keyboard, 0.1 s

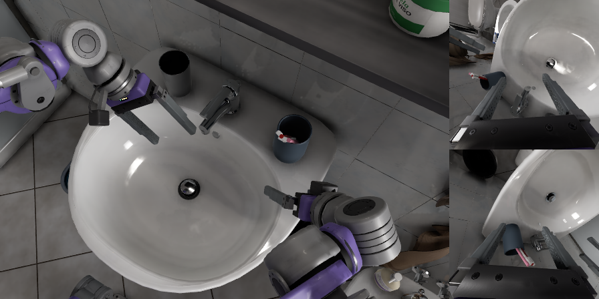R 118 690 224, -26 83 49, -96 -29 -1, 80. L -114 640 331, 48 85 -21, -87 50 2, 80. Camera 798, -1 91 42, 100 2 0

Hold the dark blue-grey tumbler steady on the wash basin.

R> d3 f4 w8 i3 q2 L> d11 f2 s3 k2 q2 l2
